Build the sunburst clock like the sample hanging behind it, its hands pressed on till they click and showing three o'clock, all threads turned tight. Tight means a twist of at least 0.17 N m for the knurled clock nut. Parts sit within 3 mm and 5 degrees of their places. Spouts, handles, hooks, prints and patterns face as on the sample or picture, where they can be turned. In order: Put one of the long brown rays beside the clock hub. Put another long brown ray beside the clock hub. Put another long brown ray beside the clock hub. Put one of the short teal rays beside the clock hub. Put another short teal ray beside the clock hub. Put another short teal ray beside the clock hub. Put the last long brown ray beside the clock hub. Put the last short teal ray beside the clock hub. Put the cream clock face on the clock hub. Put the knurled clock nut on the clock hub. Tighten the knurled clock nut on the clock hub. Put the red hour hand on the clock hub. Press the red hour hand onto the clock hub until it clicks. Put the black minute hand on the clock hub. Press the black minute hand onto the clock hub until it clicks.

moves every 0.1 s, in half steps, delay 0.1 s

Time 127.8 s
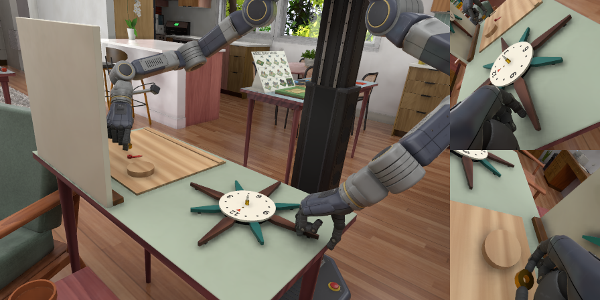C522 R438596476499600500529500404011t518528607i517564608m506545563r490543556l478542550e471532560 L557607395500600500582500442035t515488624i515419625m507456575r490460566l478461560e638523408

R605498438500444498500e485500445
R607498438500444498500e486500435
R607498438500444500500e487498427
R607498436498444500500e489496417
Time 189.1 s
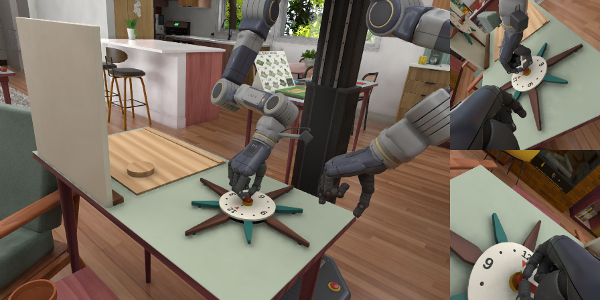C522 R522602426500600499427499431000t517538606i519556607m507544574r490540566l478539560e508558516 L564582389500600500581500442035t515488624i515419626m507456575r490460566l478461560e646508407

R499514504
R499520504i500501502
R499524504i500501502
R499530504t501503499i500498500m500500499r500500499l501500499
Rt501507498i501495499m500500497r500500497l501500497
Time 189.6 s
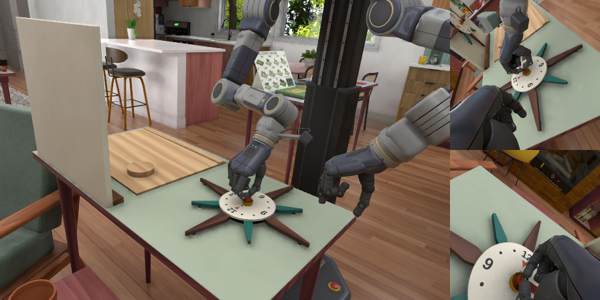C522 R522603426499600498427498431000t517537605i519555606m507544574r490540566l478539560e508558516 L564582389500600500581500442035t515488624i515419626m507456575r490460566l478461560e646508407

R501530506t501509497i501493498
Rm500500497r500500497l501500497
R501526506m500500497r500500497l501500497
R501514508m500500497r500500497
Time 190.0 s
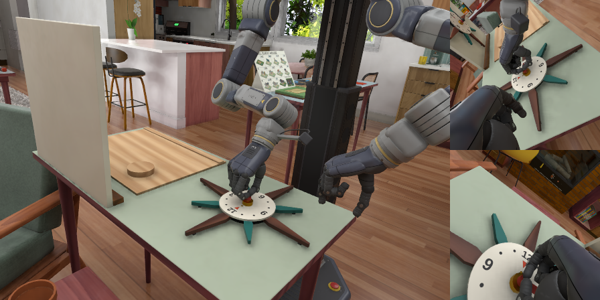C522 R522603425499600498427498431000t517539603i519554604m507544571r490540563l479539556e508558516 L564582389500600500581500441035t515488624i515419626m507456575r490460566l478461560e646508407

R501500508
R501488506m500500497r500500497l500500498e493496493
R501478506m500500497e491494492
R501480504t501505498m500500497r500501497l500501498
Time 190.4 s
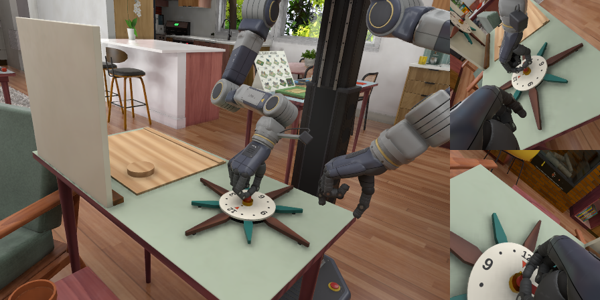C522 R522602426500600500427500431000t517540605i519554607m507544567r490540559l479539554e507558516 L564582388500600500581500442035t515488624i515419626m507456575r490460566l478461560e646508407

Rt501502500i501498499m500500497
Rt500496503i499504502m499500506r500500506l500500505
Rr499500506
hold
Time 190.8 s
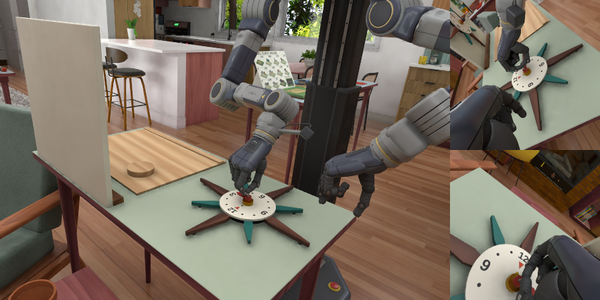C522 R522600426500600500427500431000t518540606i519555607m506544568r491540561l479539555e507558515 L564582389500600500581500442035t515488624i515419626m507456575r490460566l478461560e646508407

R499498504m500500502r500500502l500500502
R497492508t500492500i499508500m500500502r500500502l500500502
R490482511t500488501i499511499m500500502r500500502
R471478528500506500500t500489501m500500502
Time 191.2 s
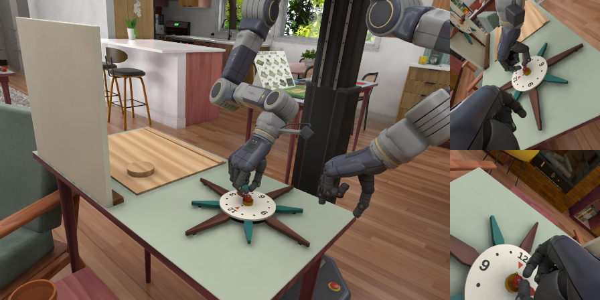C522 R521599427500600500427500431003t517534607i518561608m506544572r490540565l478539559e507558516 L564582389500600500581500442035t515488624i515419626m507456575r490460566l478461560e646508407

R443480556500514500500i499505500m500500502
R421488576500522500500t500498499
R411494587500526500500
R407498588500526500500
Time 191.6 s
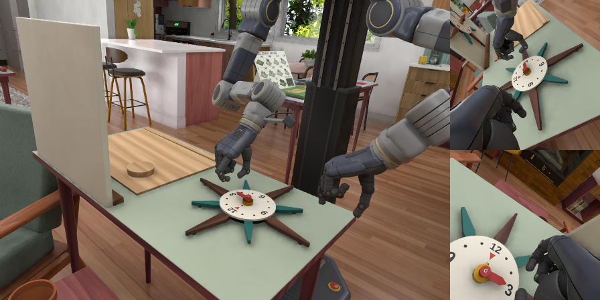C522 R508595439500600500419500441015t518526607i517568608m506543574r490540566l478539559e512563533 L564582389500600500581500442035t515488624i515419626m507456575r490460566l478461560e646508407

R407498588500526500500
R407500588500528502500
R407500588502528502500
R407500590502528500500
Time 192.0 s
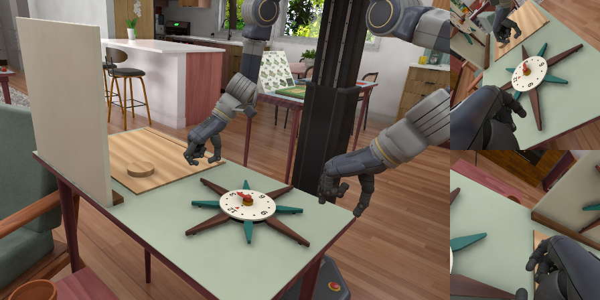C522 R489595456500600499410500457015t518526606i517568608m506543574r490540566l478539559e527566543 L564582389500600500581500442035t515488624i515419626m507456575r490460566l478461560e646508407

R407500590500528500500
R405500590500528502500
R405500588500526502500
R407500588500526500500
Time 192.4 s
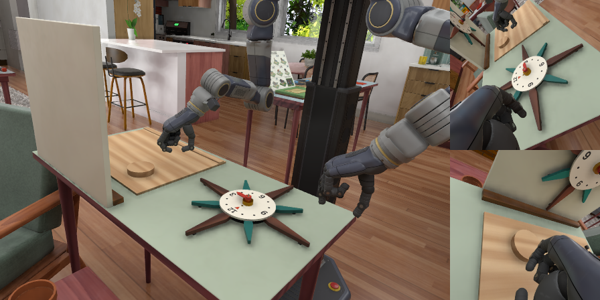C522 R466595479500600500402500479015t518526606i517568608m506543574r490540566l478539559e538565544 L564582389500600500581500442035t515488624i515419626m507456575r490460566l478461560e646508407

R407500588500528500500
R407500588502528500500
R407500588502528502500
R407500590500528502500
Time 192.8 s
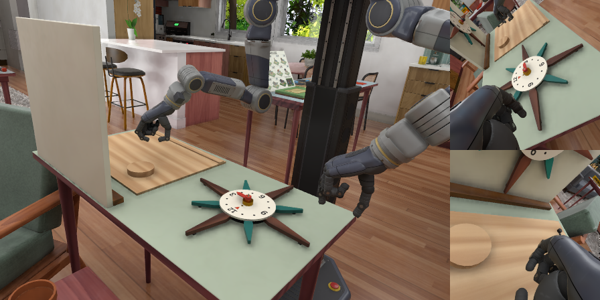C522 R445595498500600500400500500015t518526606i517568608m506543574r490540566l478539559e531566543 L564582389500600500581500442035t515488624i515419626m507456575r490460566l478461560e646508407

R407498590500528500500e438496510
R405498586500528500500e426492517
R402500584500528500500e423488516
R397498575500526502500e415482515
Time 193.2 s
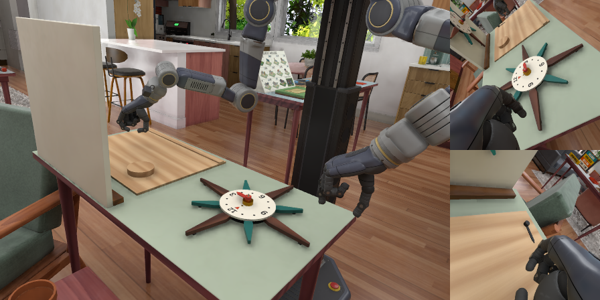C522 R424595517501600500402501522015t518526606i517568608m506543574r490540566l478539559e515564545 L564582389500600500581500442035t515488624i515419626m507456575r490460566l478461560e646508407

R391498564500526502500
R390500531500528502500
R391500483502528500500
R407512451502526500500
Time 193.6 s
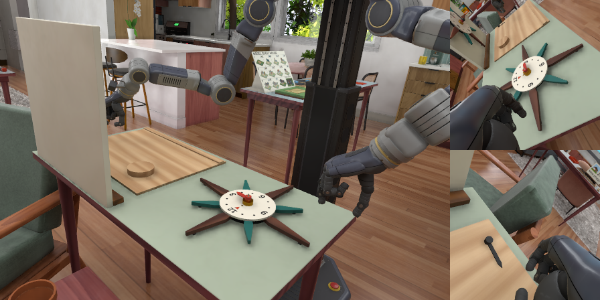C522 R399596527501600500409501542015t517526606i517568608m506544574r490540566l478539559e492555545 L564582389500600500581500442035t515488624i515419626m507456575r490460566l478461560e646508407

R431536440500524502500
R457550451500518502500
R484544473500510502500
R501530492
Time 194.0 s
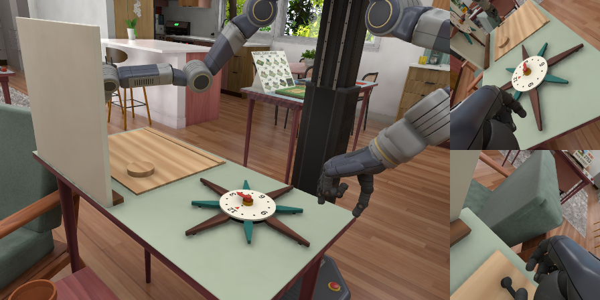C522 R385604517501600500417501556015t518526606i517568608m506544574r490540566l478539559e479545535 L563582388500600500581500442035t515488624i515419626m507456575r490460566l478461560e646508407

R504514501
hold
hold
hold
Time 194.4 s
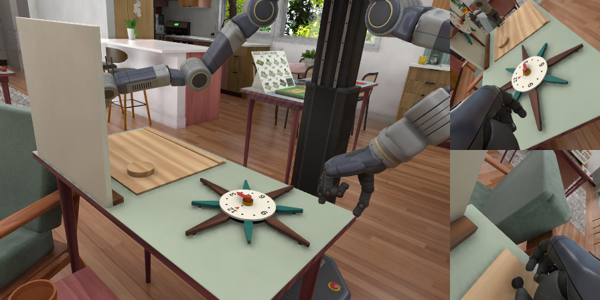C522 R385606516500600500417500556015t517526606i517568608m506544574r490540566l478539559e479545535 L564582389500600500581500442035t515488624i515419626m507456575r490460566l478461560e646508407

R502500500
hold
R504508501
R506516499502502502500
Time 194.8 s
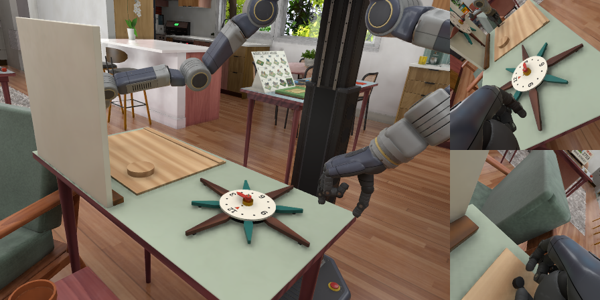C522 R385607516500600500417500556015t517526606i517568608m506544574r490540566l478539559e479545535 L564582389500600500581500442035t515488624i515419626m507456575r490460566l478461560e646508407

R504518499
R502514500500500500500
R500506500
hold
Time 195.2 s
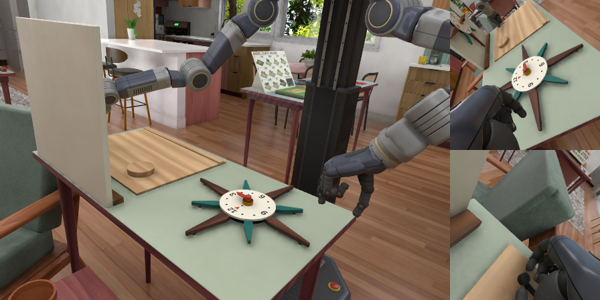C522 R386611516500600500418499557015t517526606i517568608m506544574r490540566l478539559e479545534 L564582389500600500581500442035t515488624i515419626m507456575r490460566l478461560e646508407

hold
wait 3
R504500501
hold
hold
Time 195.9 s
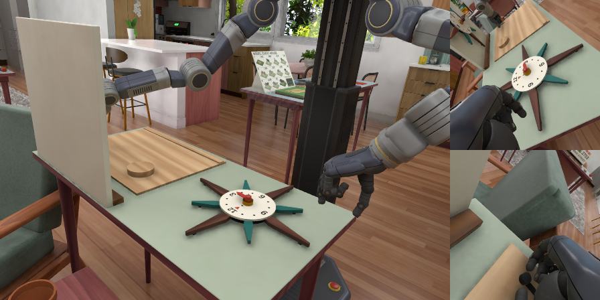C522 R386611516500600500418499557015t517526606i517568608m506544574r490540566l478539559e479545534 L564582389500600500581500442035t515488624i515419626m507456575r490460566l478461560e646508407

hold
Rt500505500i501495500
hold
Ri501495500
Rt500502500i500495500
Ri500495500
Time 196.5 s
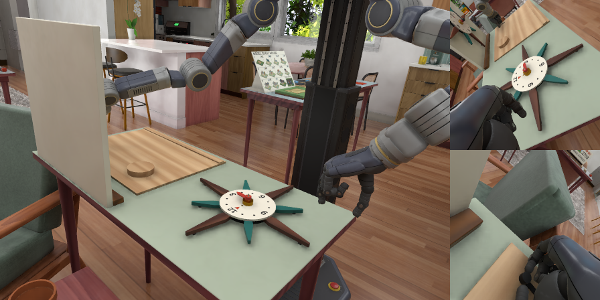C522 R386611516500600500418499557008t518530606i518563608m506543574r490540566l478539559e479545534 L564582389500600500581500442035t515488624i515419626m507456575r490460566l478461560e646508407

Rt500502500i500495500
Rt500503500i501495500
Rt500500499i500499499
Rt501503498i501497498m500500497r500501498l501500498
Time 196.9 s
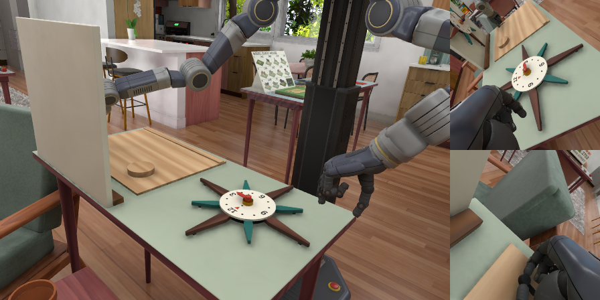C522 R386611516500600500418499557004t517532607i518559608m506543574r490540566l478539559e479545534 L564582389500600500581500442035t515488624i515419626m507456575r490460566l478461560e646508407

Rr500500497
R502498502t501505498i501496498m500500497r500500497l501500497
Ri500495499m500500497r500500497
Rm500500497r500500497l501500498
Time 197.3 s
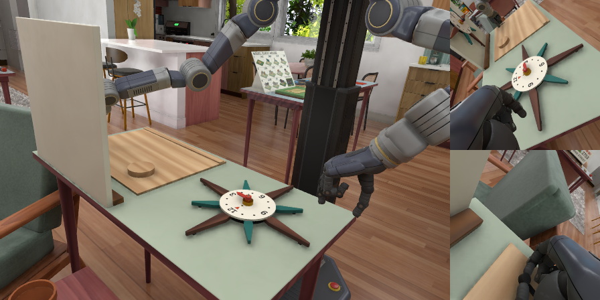C522 R386611516500600500418499557003t518533606i519559607m506544571r490540563l479539557e479545534 L564582389500600500581500442035t515488624i515419626m507456575r490460566l478461560e646508407

Rt500503499m500500497r500500497l500500498
Ri501495498m500500497r500500497l500500498
hold
Rm500500497r500501497l500501498
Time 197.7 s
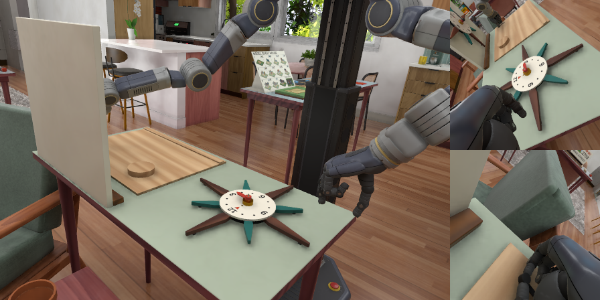C522 R386611516500600500418499557003t518533606i518558608m506544568r490540560l479539554e479545534 L564582389500600500581500442035t515488624i515419626m507456575r490460566l478461560e646508407

R502496500
R502490500m500500497l500501498
R502478502
R503462505500498500500i501495497m500501498r500501499l500501499
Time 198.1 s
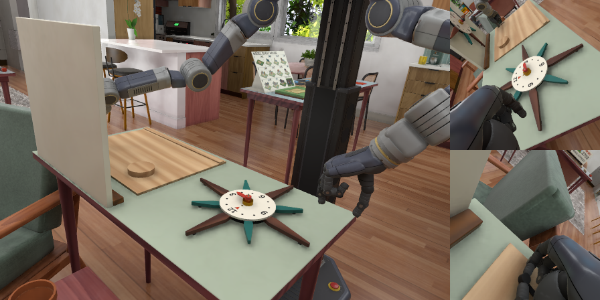C522 R386609516500600500418499557003t518533606i518558608m506544564r490541557l478540552e479546534 L564582389500600500581500442035t515488624i515419626m507456575r490460566l478461560e646508407

R514452514500490500500
R531446535500472500500e542536551
R551454547500458500500t499503498r499502499
R568468545500452500500
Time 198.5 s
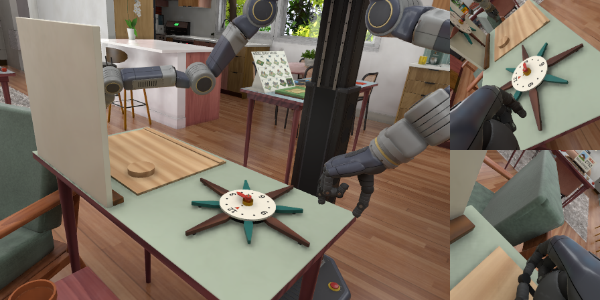C522 R390599521499600501410499544003t518533606i518558608m506545563r490542556l478541551e489553544 L563582389500600500581500441035t515488624i515419626m507456575r490460566l478461560e646508407

R582482531500448498500
R591492511500444498500
R598498483500442500500
R600498457500440500500
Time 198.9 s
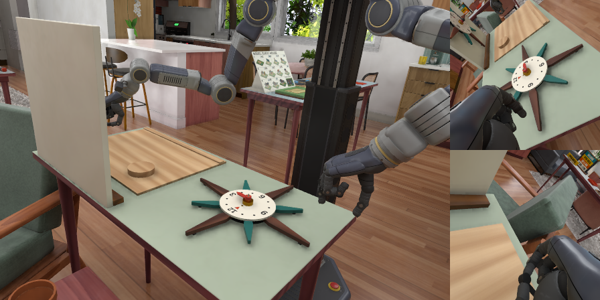C522 R409595525500600500400500505003t518533606i518558608m506545563r490543556l478541551e511563548 L564582389500600500581500442035t515488624i515419626m507456575r490460566l478461560e646508407

R599498439500438500500
R597500428500436500500
R594502422500436498500
R590502419500438498500
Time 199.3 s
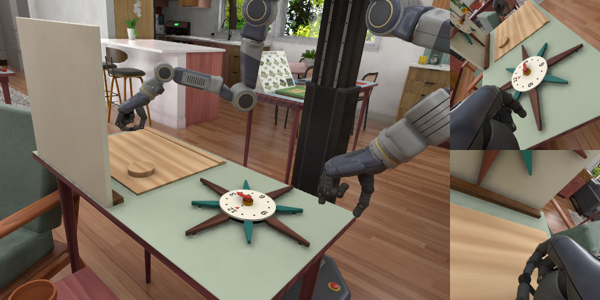C522 R431595511499600500409499459003t518533606i518558608m506545563r490543556l478541551e527565544 L564582389500600500581500442035t515488624i515419626m507456575r490460566l478461560e646508407

R590502417500438498500
R590500419498438498500
R590500419498438498500
R588500419500438500500
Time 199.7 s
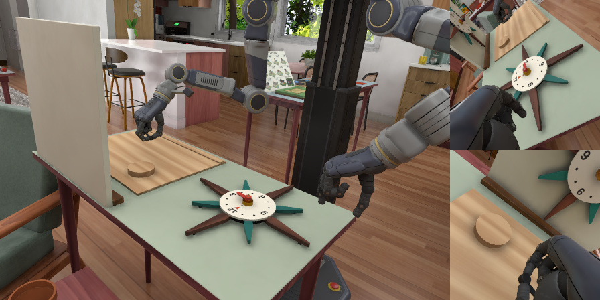C522 R451595492500600500438499421003t518533606i518558608m506545563r490543556l478541551e534565542 L564582389500600500581500442035t515488624i515419626m507456575r490460566l478461560e646508407

R588500419500438500500
R588500421498438498500
R588500421498438498500
R588500419500440500500e449500512
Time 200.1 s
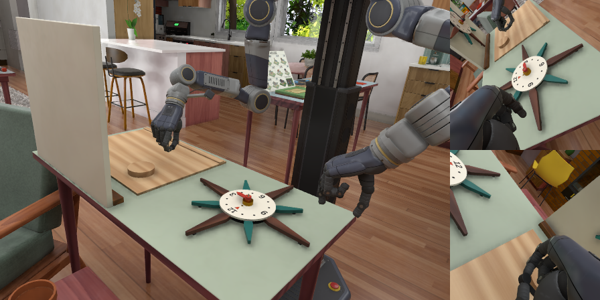C522 R471595473500600500482500402003t518533606i518558608m506545563r490543556l478541551e531565543 L564582389500600500581500442035t515488624i515419626m507456575r490460566l478461560e646508407

R588500419500440500500
R588500421498440498500
R590500419498438498500
R588500419498438500500
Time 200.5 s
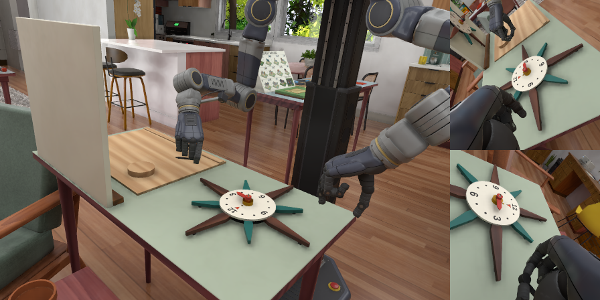C522 R491595455500600500529500404003t518533606i518558608m506545563r490543556l478541551e513564543 L564582389500600500581500442035t515488624i515419626m507456575r490460566l478461560e646508407

R586500419498440500500
R586500419498440498500
R584502420498442498500
R579504425498446500500
